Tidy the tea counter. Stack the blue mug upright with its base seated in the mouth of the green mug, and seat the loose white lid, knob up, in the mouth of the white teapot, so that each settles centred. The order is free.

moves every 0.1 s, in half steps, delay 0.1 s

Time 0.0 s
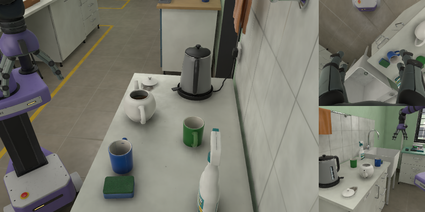C537 R406601412500600500580500560126t518426647i518574647m482574647r482426647e346529468

hold
R504504511500498500500t500506500i500494500m500494500r500506500
R514510525498494498500t500512500i500489500m500489500r500511500
R526516546494490497500t500511500i500489500m500489500r500511500
R534524566493486495500t500509499i500490499m500490499r500511499
R540530579493484495500t500506500i500489500m500489500r500511500
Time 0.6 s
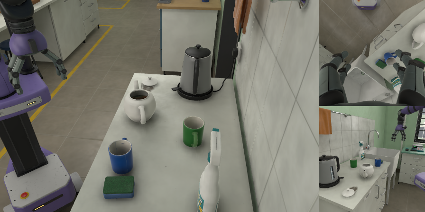C537 R411605421502600497575500566106t518439647i518561647m482561647r482439647e345527473

R543532583493482493500t500505500i500489500m500489500r500511500
R547534586493480493500t500506500i500488500m500488500r500512500
R547534586493482493500t500507500i500489500m500489500r500511500
R547532586494482491500t500508500i500489500m500489500r500511500
R544532588496480491500t500508500i500488500m500488500r500512500
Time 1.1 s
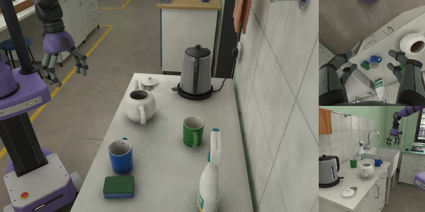C537 R424614445510599491563500578079t518449647i518544647m482544647r482456647e344526479

R545534586495480493500t500508500i500488500m500488500r500512500
R547534586496482491500t500509500i500489500m500489500r500510500
R547534586496482491500t500509500i500495500m500495500r500505500
R545534586496480491500t500511500i500496500m500496500r500504500
R545536586496480491500t500503500i500494499m500494499r500506499
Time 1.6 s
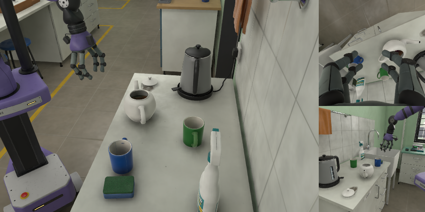C537 R437624469519598489547500588053t518463647i518532647m482532647r482468647e350527483

R545532586496482489500t500511498i500481495m500481495r500519495
R545532586496482489500t500504500i500500499m500500499r500500499
R545534586498482489500t500508499i500495499m500495499r500505499
R547534586498480491500t500500501i500510502m500510502r500490502
R545534584496480491500
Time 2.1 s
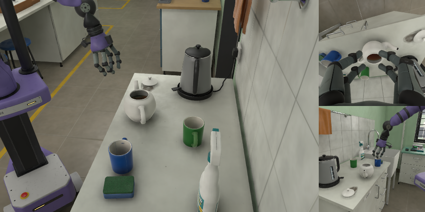C537 R451634493530595490530500595036t518472646i518524645m482524645r482476645e361531487

R545536584498482489500
R545536584498482487500t500499500
R545536584498480489500
R545538584500480490500
R546540582500482490500
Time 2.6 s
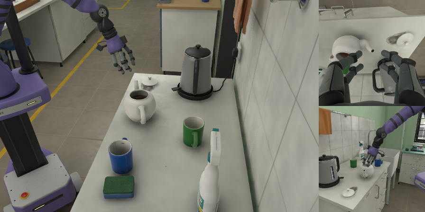C537 R464644517540591495512500599044t518470647i518530646m482530646r482470646e375539496

R544542582500482490500
R544544582500482490500
R544544580500482488500
R542544579500482488500e534544555
R540544577500482490500e532548555
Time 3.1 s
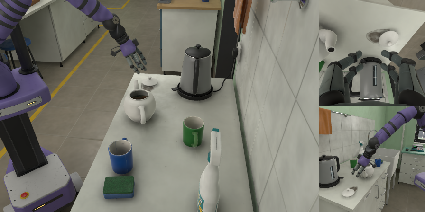C537 R476656540549587502495500600044t518470647i518530646m482530646r482470646e386551509

R538540568501484492500
R532532557501488492500
R523524541501490492500
R513516527
R508508514500498498500
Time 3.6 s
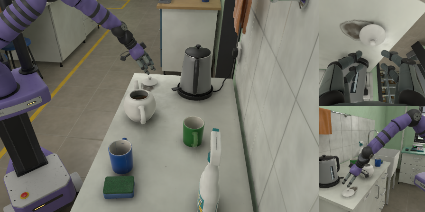C537 R484665554553584509484500599044t518470647i518530646m482530646r482470646e392561518

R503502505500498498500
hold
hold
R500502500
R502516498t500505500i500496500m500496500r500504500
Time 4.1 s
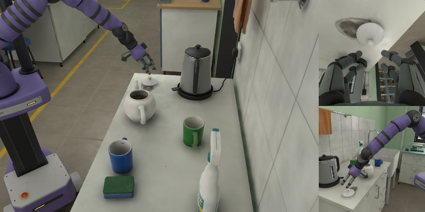C537 R484666555554584509483500599044t518470647i518530646m482530646r482470646e393562518

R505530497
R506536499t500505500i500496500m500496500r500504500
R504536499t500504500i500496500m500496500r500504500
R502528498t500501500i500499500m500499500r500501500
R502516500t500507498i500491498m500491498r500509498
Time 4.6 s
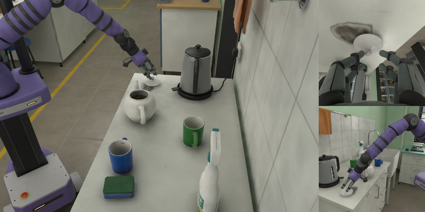C537 R486674555554584509483500599032t518477647i518525646m482525646r482475646e395567521

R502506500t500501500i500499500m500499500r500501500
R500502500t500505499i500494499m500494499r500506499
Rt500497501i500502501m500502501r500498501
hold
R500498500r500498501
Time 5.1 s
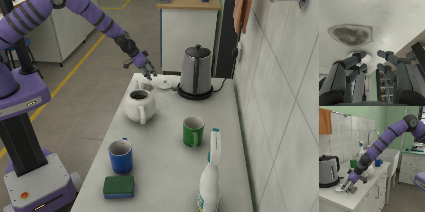C537 R486675555554584509483500599027t518479646i518522646m482522646r482478646e396568521

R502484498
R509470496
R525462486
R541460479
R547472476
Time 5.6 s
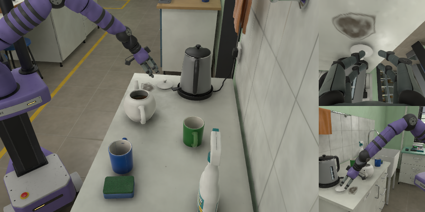C537 R491667552554584509483500599029t518477646i518523646m482523646r482478646e397567515

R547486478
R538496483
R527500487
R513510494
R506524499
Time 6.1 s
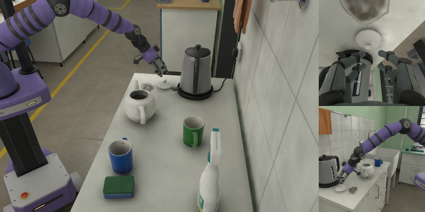C537 R500667548554584509483500599029t518477646i518523646m482523646r482478646e402572509

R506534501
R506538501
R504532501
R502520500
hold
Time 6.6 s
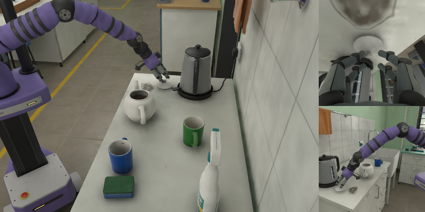C537 R502675548554584509483500599029t518477646i518523646m482523646r482478646e405578511

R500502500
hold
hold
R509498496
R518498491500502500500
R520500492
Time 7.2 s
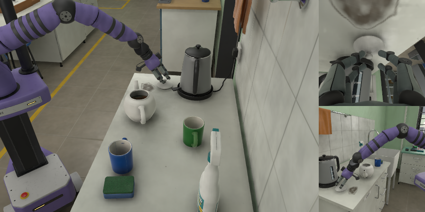C537 R504675547554584509484500599029t518477646i518523646m482523646r482478646e406580510

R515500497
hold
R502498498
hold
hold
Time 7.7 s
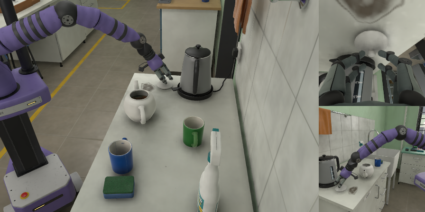C537 R506675546554584509484500599029t518477646i518523646m482523646r482478646e407582509

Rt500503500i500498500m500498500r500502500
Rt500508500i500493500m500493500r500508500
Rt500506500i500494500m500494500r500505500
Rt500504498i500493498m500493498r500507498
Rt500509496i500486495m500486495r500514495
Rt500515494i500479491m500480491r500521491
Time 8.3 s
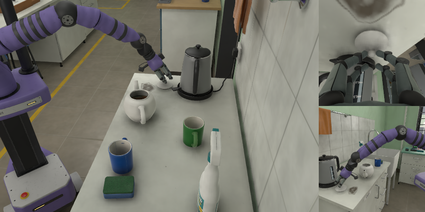C537 R506675546554584509484500599017t518484646i518516645m482513644r482487645e407582509

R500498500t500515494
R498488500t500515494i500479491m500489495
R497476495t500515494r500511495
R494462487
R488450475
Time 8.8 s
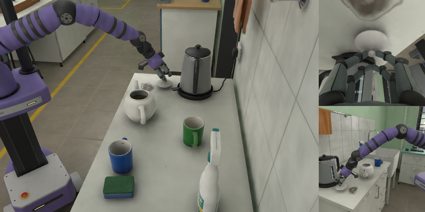C537 R505669544554584509484500599014t518485646i518515645m482506642r482495642e405578508

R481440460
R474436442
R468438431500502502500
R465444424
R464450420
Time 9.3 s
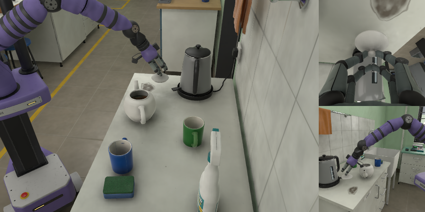C537 R498654529554584508485500599014t518485646i518515645m482506642r482495642e397561495

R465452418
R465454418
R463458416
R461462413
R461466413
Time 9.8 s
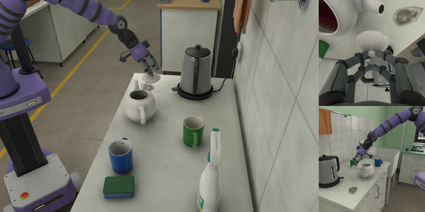C537 R488642505554584508485500599014t518485646i518515645m482506642r482495642e385548479

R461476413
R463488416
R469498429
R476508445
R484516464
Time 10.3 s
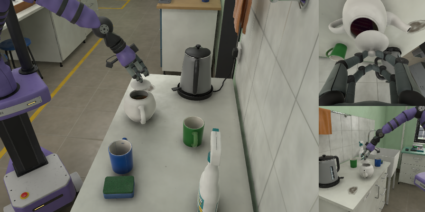C537 R479640484554584508485500599014t518485646i518515645m482506642r482495642e375544465

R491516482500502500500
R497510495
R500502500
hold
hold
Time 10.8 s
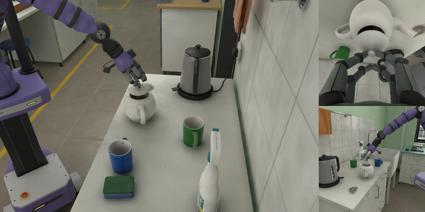C537 R478642482554584508486500599014t518485646i518515645m482506642r482495642e375544464

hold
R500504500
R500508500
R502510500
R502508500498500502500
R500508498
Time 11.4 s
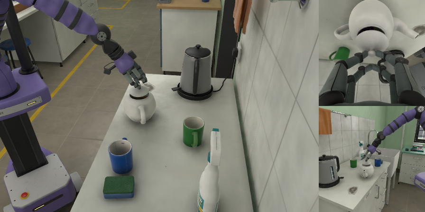C537 R478644482553584507486501599014t518485646i518515645m482506642r482495642e377545465

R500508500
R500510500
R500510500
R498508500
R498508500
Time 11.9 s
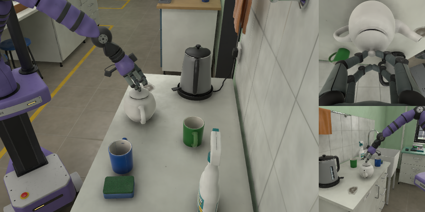C537 R478647482553584507486501599014t518485646i518515645m482506642r482495642e378546465

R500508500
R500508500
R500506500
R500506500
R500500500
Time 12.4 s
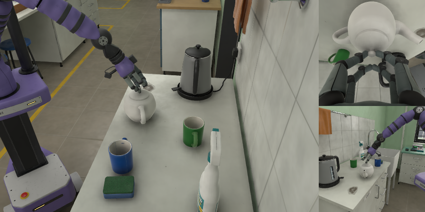C537 R478649482553584507486501599014t518485646i518515645m482506642r482495642e379546466

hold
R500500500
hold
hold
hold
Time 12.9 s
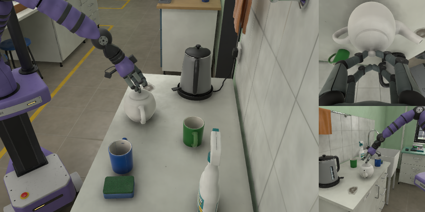C537 R478648482553584507486501599014t518485646i518515645m482506642r482495642e378546466

Rt500509496i500487495m500493497r500507497
Rt500502500i500498500m500499500r500501500
Rt500499500i500501500m500501500r500499500
Rt500498500i500501500m500501500r500499500
Rt500498500i500501500m500502500r500498500
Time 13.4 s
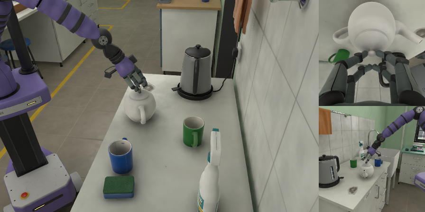C537 R478648482553584507486501599018t518483646i518518646m482508643r482493643e378546466

Rt500498500i500502500m500502500r500498500
Rt500493500i500508500m500510502r500489502
Rt500487500i500514500m500518503r500481503
Rt500483500i500518500m500524503r500476503
Rt500482500i500519500m500525502r500475502
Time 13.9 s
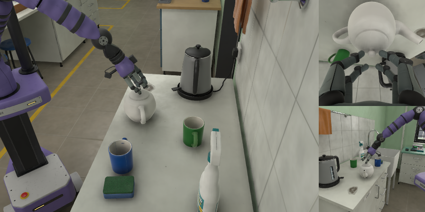C537 R478648482553584507486501599050t518467646i518533646m482528646r482473646e379546466

Rt500482500i500519500m500523501r500477501
Rt500482500i500519500m500521500r500478500
Rt500487500m500515500r500484500
Ri500507500m500509500
hold
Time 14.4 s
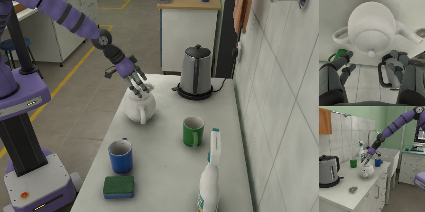C537 R478648482553584507486501599091t518447647i518553646m482552647r482447647e378546466

hold
Rm500501500
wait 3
R498494500
R494482497
R490472488500506498500
R485466473500514498500
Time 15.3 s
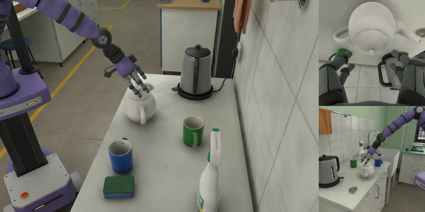C537 R477646481553584507486501599092t518446647i518554646m482554647r482446647e376544466

R481470462500522498500
R479482447501530496500
R481494441499534496500
R483502440499536496500
R483508440499536496500
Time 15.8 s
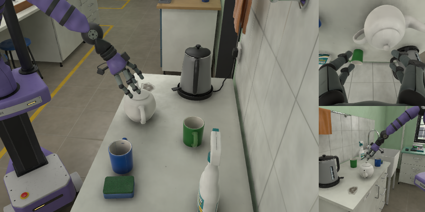C537 R472641466556582490516501599092t518446647i518554646m482554647r482446647e371539474

R485512438499534496500
R485516438499534496500
R485518438499536496500
R487516441497536495500
R489516441496536497500
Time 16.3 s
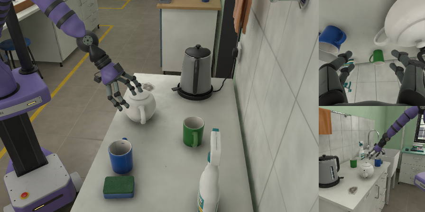C537 R468645450554580473545500589092t518446647i518554646m482554647r482446647e376540486

R487518439496536497500
R487516439497536495500
R487516441497534495500
R487518441496534497500
R487518439496536497500
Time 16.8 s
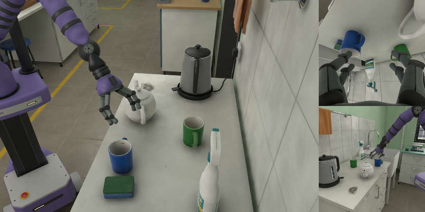C537 R464650432544577455572500569092t518446647i518554646m482554647r482446647e385547494

R489518441494536497500
R490516445494532499500
R490514453496526499500
R491510462498522498500
R495506475498514498500
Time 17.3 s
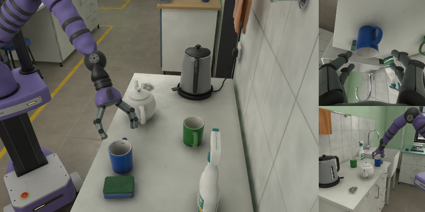C537 R461654417530575441589500545092t518446647i518554646m482554647r482446647e393556496

R497504485498508500500
R497502493
hold
hold
R503514496t500502500i500498500m500498500r500501500
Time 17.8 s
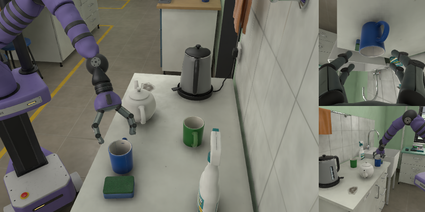C537 R460655414527574439592500540092t518446647i518554646m482554647r482446647e394557496

R506530491t500503500i500495500m500496500r500504500
R507542485t500509500i500487500m500487500r500512500
R507546485t500501500i500497500m500497500r500502500
R505542487i500503500m500502500r500498500
R504532489m500506500
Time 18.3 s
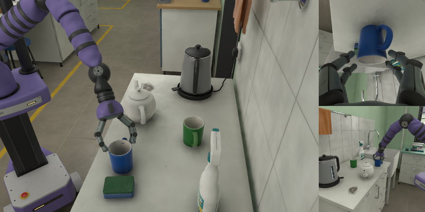C537 R462665411527574439592500540079t518451647i518546646m482546647r482452647e400566494

R504522491
R501514494
R500506498
hold
hold
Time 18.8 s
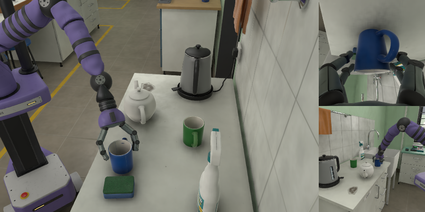C537 R463670409527574439592500540087t518449647i518551646m482551647r482449647e402569493

Rt500506500i500497500m500497500r500502500
Rt500511500i500491500m500492500r500508500
Rt500513500i500488500m500488500r500512500
Rt500508500i500488500m500488500r500512500
Rt500498500i500496500m500495500r500504500
Rt500507499i500484498m500484498r500513498
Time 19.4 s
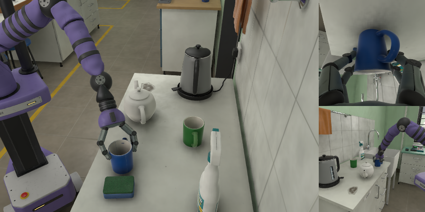C537 R463670409527574439592500540070t518456647i518542646m482543647r482457647e402569493

Rt500516497i500473495m500472495r500525495
Rt500519497i500471494m500470494r500529494
R498498500i500472495
R500490500
R502478500m500472495
R509460504500496500500
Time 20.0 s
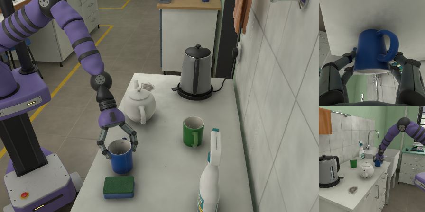C537 R463669409527574439592500540068t519457646i518541646m482541646r482458646e401567493

R521448510500492500500
R539440520500484500500
R558438529500478500500
R569444535500474500500
R576452539500470500500
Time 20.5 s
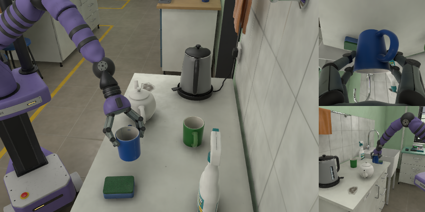C537 R476653415536575444584500555068t519457646i518541646m482541646r482458646e395559488

R580458540500468500500
R582462538502468498500
R582468538502468498500
R584472540500468500500
R586474543500466500500
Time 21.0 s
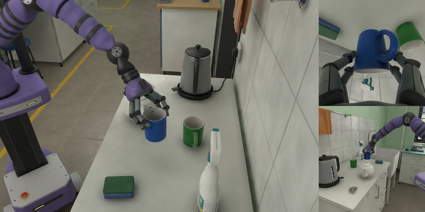C537 R497644425550575456566500575068t519457646i518541646m482541646r482458646e396561476

R586478543500466500500
R584482538500468498500
R580488540500468498500
R569494533500472500500
R554498525500478498500
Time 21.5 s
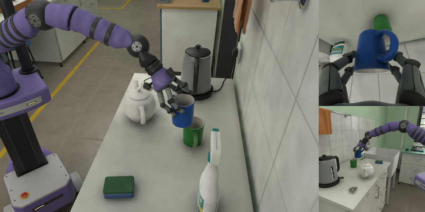C537 R520640437560575473540501592068t519457646i518541646m482541646r482458646e403577467

R535504517500486498500
R517508507500492498500
R507504503
hold
hold
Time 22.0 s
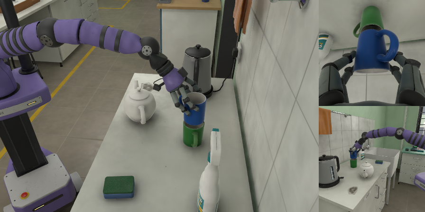C537 R527642440563575480531500595068t519457646i518541646m482541646r482458646e406585466

hold
hold
R500502502
R500508502502500502500
R502510500
R502508500502500502500
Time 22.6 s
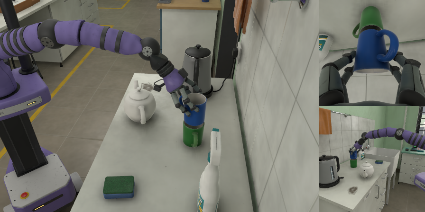C537 R528644440562576480531500595068t519457646i518541646m482541646r482458646e407587466

R500506502
R500508502500500502500
R500508500
R500510500
R498506500
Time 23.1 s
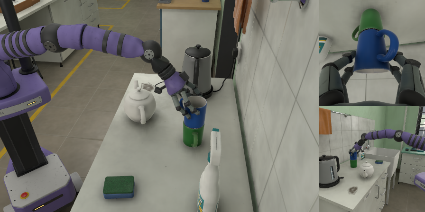C537 R528646441561577480531500595068t519457646i518541646m482541646r482458646e408590467

R498506500
R500506500
R500498500
hold
hold
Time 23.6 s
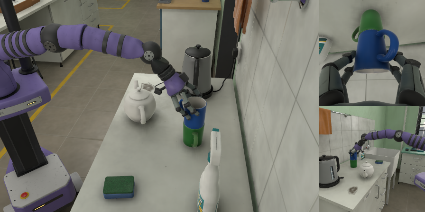C537 R528647441561577480531500595068t519457646i518541646m482541646r482458646e408590467

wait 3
R500500500t500516498i501475496m501475496r501525496
Rt500507500i500489499m500489499r500512499
Rt500499500i500500501m500500501r500500501
Rt500499500i500501500m500501500r500499500
Rt500499500i500501500m500501500r500499500
Rt500498500i500502500m500501500r500498500
Rt500496500i500503500m500503500r500497500
Rt500491500i500511500m500510500r500491500
Rt500490500i500512500m500512500r500489500
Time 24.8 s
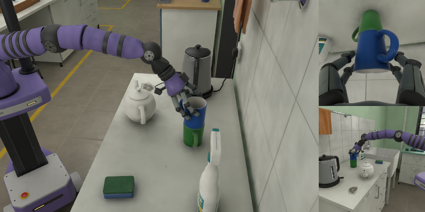C537 R528647440561577480531500595080t519451647i518547647m482547647r482453647e408590467

hold
hold
hold
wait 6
R498498500
R496490501
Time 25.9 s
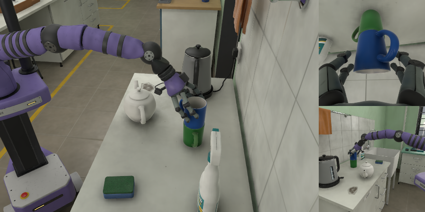C537 R528647441561577480531500595096t519444647i518556647m482556647r482444647e408590467

R489478504
R478458508
R463442511
R446434516
R433432520
